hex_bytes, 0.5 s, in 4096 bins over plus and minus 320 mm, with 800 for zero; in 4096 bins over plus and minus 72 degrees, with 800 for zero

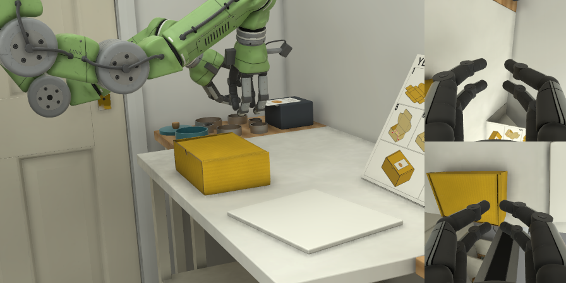R 55 277 1485, -10 95 29, 30 31 -90, 12, tips 19 -14 147, 18 14 147, -18 14 147, -18 -14 147. L 44 295 1802, 67 64 38, 60 -76 23, 24, tips 18 20 147, 18 -20 147, -18 -20 147, -18 20 147. Base. Camera 467, -2 23 97, 100 7 0

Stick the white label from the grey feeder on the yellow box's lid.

80080F7FC8047FF800E648008008008008008008008008008008008007F68037FC7FF803803CE88008008008008008008008008008008008008008EE7FD
